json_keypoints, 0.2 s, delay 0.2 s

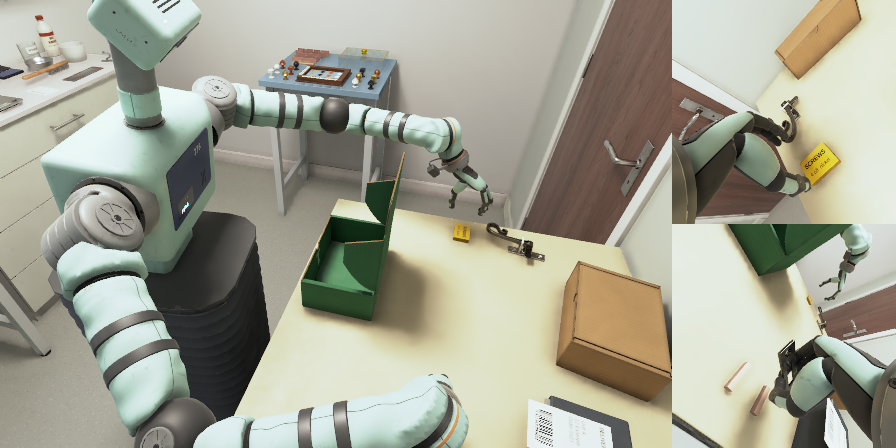R 593 -325 62, 26 -6 -96, 21 98 0, 0, tips 15 30 90, 16 42 90, 5 38 54. L 701 203 85, -1 0 -100, -98 21 1, 57, tips 13 -4 104, 18 -74 105, 3 -74 105. Base. Camera 461 -621 677, -8 77 -63, 99 12 1
{"right": {"points": [562.1, -317.7, 177.8, 590.7, -334.6, 62.0, 594.9, -315.0, 61.9], "thumb": [15.1, 30.2, 89.5], "index": [16.3, 42.4, 89.9], "middle": [5.1, 37.6, 54.2]}, "left": {"points": [701.5, 203.1, 204.6, 663.0, 211.2, 84.8, 738.5, 195.2, 84.3], "thumb": [12.6, -4.4, 104.4], "index": [18.2, -74.0, 105.2], "middle": [3.0, -74.3, 105.1]}, "base": [0.0, 0.0, 0.000]}

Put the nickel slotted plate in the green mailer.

{"right": {"points": [486.9, -260.9, 204.4, 514.6, -278.3, 88.6, 519.1, -258.8, 88.4], "thumb": [16.1, 38.3, 85.6], "index": [17.3, 37.8, 87.5], "middle": [5.0, 37.2, 53.6]}, "left": {"points": [700.3, 203.2, 203.9, 662.5, 210.5, 83.8, 738.2, 195.1, 83.9], "thumb": [12.6, -4.4, 104.3], "index": [18.2, -74.2, 105.2], "middle": [3.0, -74.5, 105.1]}, "base": [-0.1, 0.2, 0.000]}
